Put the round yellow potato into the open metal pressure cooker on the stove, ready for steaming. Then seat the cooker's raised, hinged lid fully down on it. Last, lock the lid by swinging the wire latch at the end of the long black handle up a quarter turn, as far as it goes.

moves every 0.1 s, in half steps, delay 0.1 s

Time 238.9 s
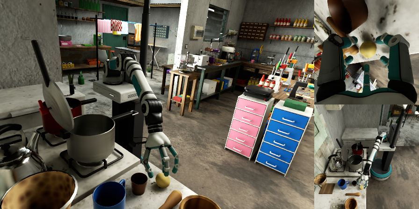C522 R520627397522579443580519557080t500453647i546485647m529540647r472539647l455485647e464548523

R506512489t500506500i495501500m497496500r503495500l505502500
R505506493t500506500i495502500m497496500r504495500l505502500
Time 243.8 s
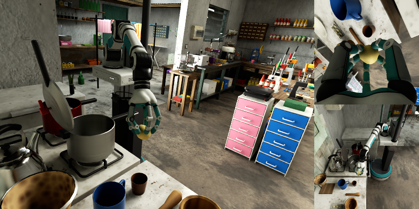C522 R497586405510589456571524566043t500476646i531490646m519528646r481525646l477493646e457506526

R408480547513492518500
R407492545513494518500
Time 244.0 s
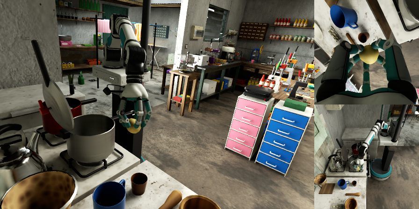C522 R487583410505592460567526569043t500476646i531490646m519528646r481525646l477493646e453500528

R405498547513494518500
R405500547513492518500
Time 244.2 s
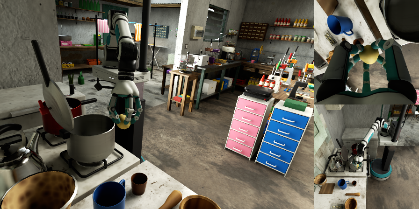C522 R477583415501594465564527572043t500476646i531490646m519528646r481525646l477493646e450495531

R408500547513492518500
R406502548513492518500
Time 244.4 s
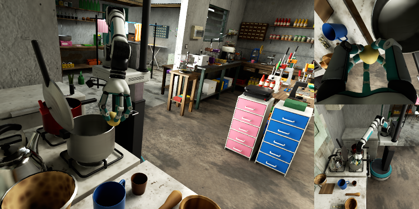C522 R467583419496595469560527575043t500476646i531490646m519528646r481525646l477493646e446491533

R408502547513494518500
R412500543512494516500
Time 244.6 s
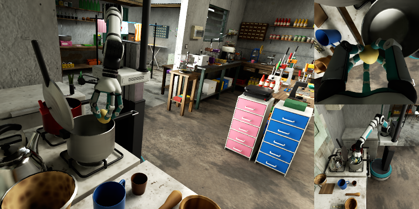C522 R456584424491596473556527578043t500476646i531490646m519528646r481525646l477493646e443487535

R421500541510494515500
R440500532508496512500
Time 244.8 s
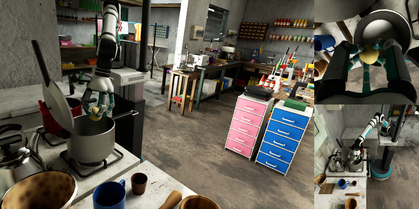C522 R447584429486596477553527580043t500476646i530490646m519528646r481525646l477493646e440485536

R460498522505498509500
R484498512
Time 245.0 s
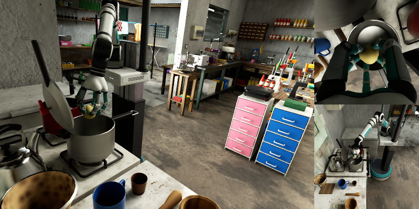C522 R441584431482596479551527582043t500476646i530490646m519528646r481525646l477493646e438483538

hold
R500498503
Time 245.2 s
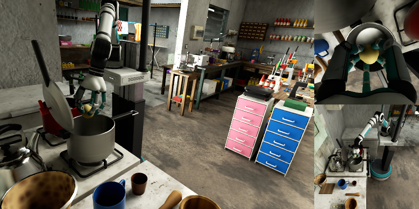C522 R440584432481596479550527582043t500476646i530490646m519528646r481525646l477493646e438483538

hold
R498500504
R500514503
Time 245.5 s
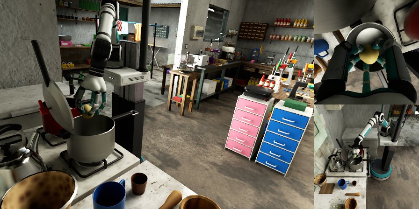C522 R440585432481596479550527582043t500476646i530490646m519528646r481525646l477493646e438483538

R503532503500498500500
R504552502
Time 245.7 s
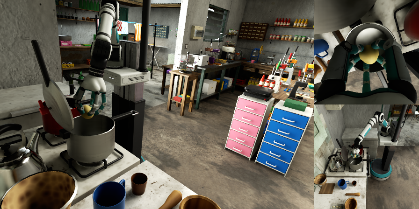C522 R440586432481596479550527582043t500476646i530490646m519528646r481525646l477493646e438483537

R503564503
R501572504
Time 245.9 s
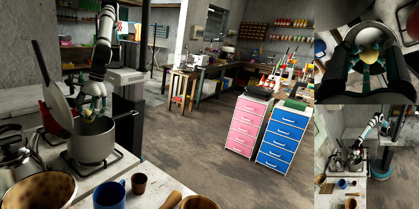C522 R440591432481596479549527583043t500476646i530490646m519528646r481525646l477493646e438485536

R501572504500500500500i479509490m485482490r516482489l518506491
R501570504
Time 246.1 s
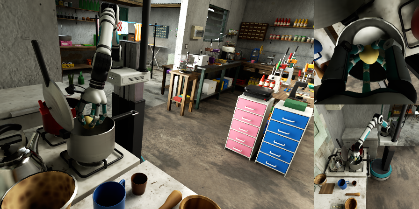C522 R440600432481596480549527583043t500476646i530490646m519528646r481525646l477493646e439488533

R500570503
R500566503
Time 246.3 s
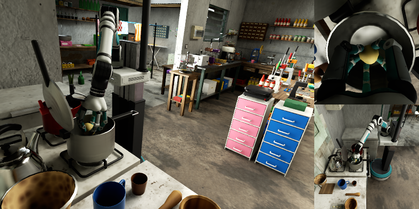C522 R440608432481596480549527583043t500476646i531490646m518528646r480525646l477493646e439492530

R500560503
R500544506
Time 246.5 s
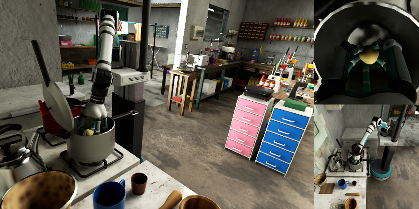C522 R440615432481596480549527583043t500476646i531490646m518528646r480525646l477493646e440496527

R501528504
R500518503
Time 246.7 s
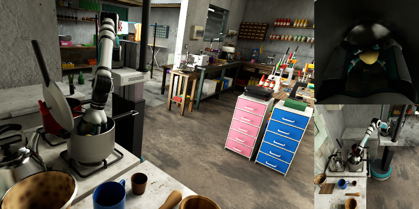C522 R440621432481596480549527583043t500476646i531490646m518528646r480525646l477493646e440499526

R500512503
R500506503i479507490m486481489r517483489
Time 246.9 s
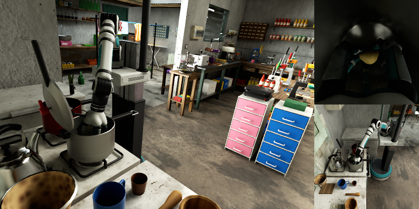C522 R440623432481596480549527583043t500476646i531490646m518528646r480525646l477493646e440500525

hold
hold
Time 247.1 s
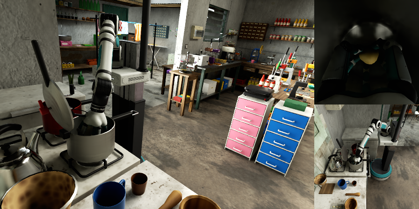C522 R440623432481596480549527583043t500476646i531490646m518528646r480525646l477493646e440500525

Rt500508496i489504496m493490496r509491495l509504496
R498504504t500501500i500501500m499500500r500499500l501500500
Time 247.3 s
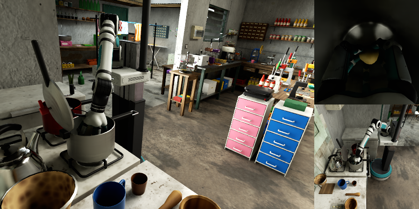C522 R441623432481596480549527583043t500476646i531490646m519528646r480525646l477493646e440500525

Rt500499500i501500500m500501500r499500500l499500500
Rr499500500
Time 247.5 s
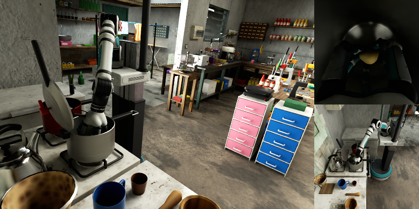C522 R440623432481596480549527583045t500475646i532490646m519529646r480526646l477493647e440500525

Rt500499500r500501500l499500500
R500496503i500500499m500500499r500501500
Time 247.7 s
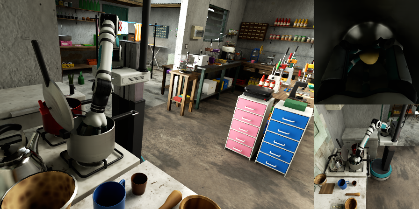C522 R440624432481596480549527583047t500474646i533489646m520530646r479526646l476493647e440500525

R500478503t500495500i504499500m502503500r498504500l495498500
R500456503t500487500i509497500m506507500r496509500l488496500
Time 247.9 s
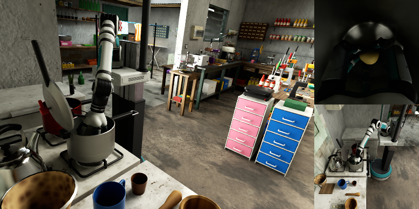C522 R440623432481596480549527583049t500474646i533489646m520530646r478527647l476493647e440500525

R500428503t500485500i511496501m508510501r494510500l485495500
R498408504499502501500t500486500i511496500m508509500r494510500l485495500
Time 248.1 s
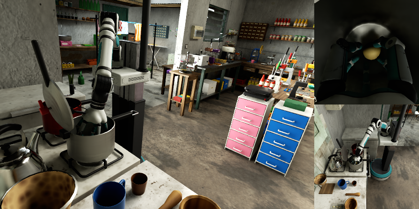C522 R440618432481596480549527583060t500466646i538488646m523534646r476532647l469491647e440498526

R498396504i507498500m505505500r497505500
R500392503499500501500i503499500r499502500
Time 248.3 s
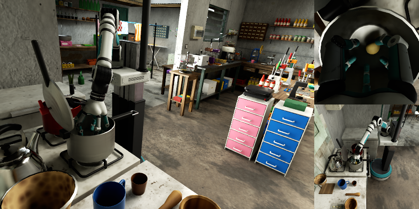C522 R440608432481596479550528582076t500457646i545485646m528540646r472537647l461488647e439493529

R501390501499500501500i499500500m500499500r501499500l498499500
R500392503499502501500i498501500
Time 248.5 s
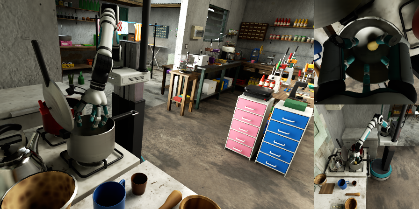C522 R440596432481596478549529582079t500455646i546485646m529541646r472538647l457487647e439488533

R497392500496502501500i497501500m498498500r501498500
R495392497494502502500m498497500r501499500
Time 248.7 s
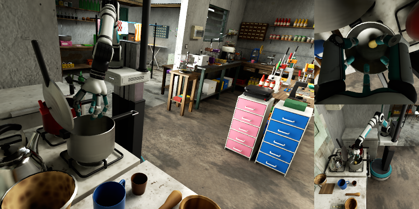C522 R440585432480595478550530581077t500455646i545485646m529540646r473537647l457486647e438484537

R491392492494504505500
R487392488491504505500
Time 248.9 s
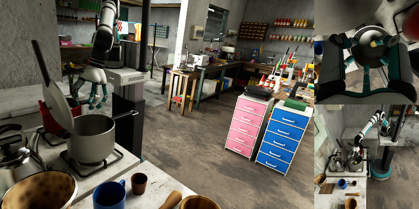C522 R439573431479595475550532580076t500455646i544486646m528538646r473537647l457486647e438480541

R484394485490506506500
R481394482488506508500m499499500
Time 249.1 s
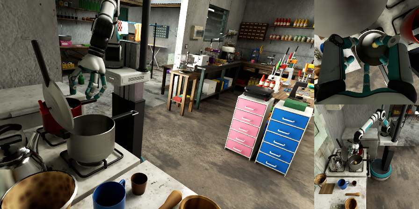C522 R438562429477593472551536578075t500455646i543486646m527537646r473537647l457486647e438478544

R480396480487506509500
R479396479485506508500
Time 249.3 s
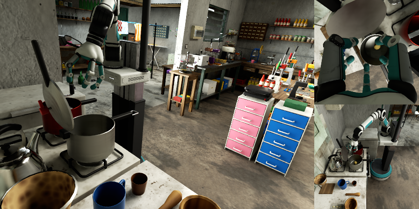C522 R436551426473591469552541575075t500455646i543486646m527537646r473537647l457486647e437476546

R479396479485508508500
R479396479485508508500
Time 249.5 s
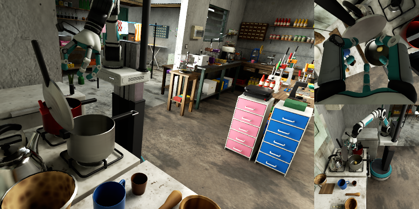C522 R433539424470589465552546572074t500455646i543486646m526537646r473537647l457486647e437475547

R477398477485506508500
R473404473487506509500
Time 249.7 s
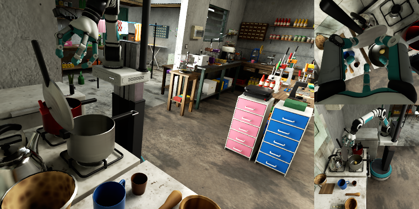C522 R431528421467586461553551568074t500455646i543486646m526537646r473537647l457486647e437475547

R467420465488506508500
R461438459491504505500
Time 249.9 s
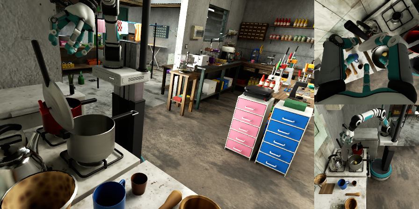C522 R428518417463583458553556564074t500455646i543486646m526537646r473537647l457486647e437476545

R464458465493502504500
R473474476494502502500
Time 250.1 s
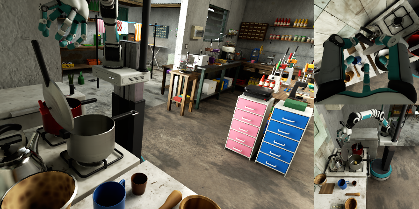C522 R424513412462581456553558562074t500455646i543486646m526537646r473537647l457486647e436480541

R486486491
hold
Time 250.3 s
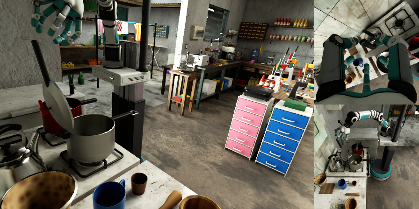C522 R421511410461580455553559560074t500455646i543486646m526537646r473537647l457486647e435483538

hold
hold
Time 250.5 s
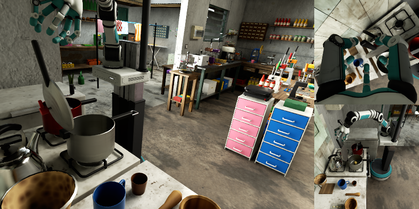C522 R421511410461580455553560560074t500455646i543486646m526537646r473537647l457486647e435483537

R500498503
R495502497t500503500i497501500m499498500r502497500l503501500
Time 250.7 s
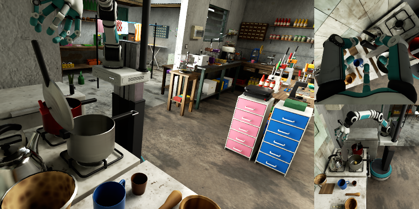C522 R421510410461580455553560560074t500455646i543486646m526537646r473537647l457486647e435483537

R485512486t500506500i494502500m496495500r504494500l507502500
R476522476t500509500i491503500m495492500r506492500l510503500
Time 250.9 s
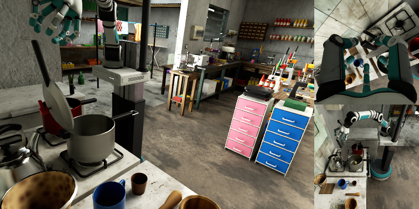C522 R420511409461580455553560560072t500456646i542486646m526536646r474535647l459487647e435484536

R472530471499500501500t500504500i496501500m498496500r502497500l501500500
R477534477t500504499i494502499m497496499r504495498l506502498
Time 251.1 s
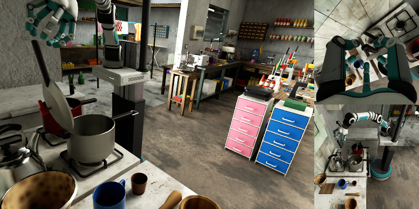C522 R418514405461580455553560560060t500462646i537488646m523531646r478531647l464489647e434487533

R488534489t500501500i499500500m500500501r501499500l502500500
R497532500t500504500i496501500m498497500r502497500l504501500
